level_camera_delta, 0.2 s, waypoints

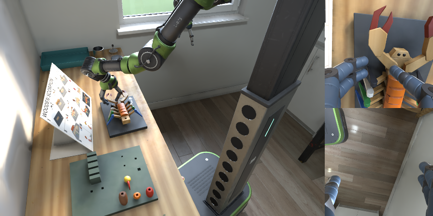R 177 643 1470, 0 100 0, -63 0 78, 126, tips 0 -75 146, 12 74 147, -12 74 147. L -254 765 930, 1 100 1, 93 -1 37, 35, tips 0 26 144, 12 -26 147, -12 -25 146. Base. Camera 851, 2 66 75, 100 -3 0

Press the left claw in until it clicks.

R499500500500500500500 L500515500499499501501t500501502i500500500m500500500 B500500500
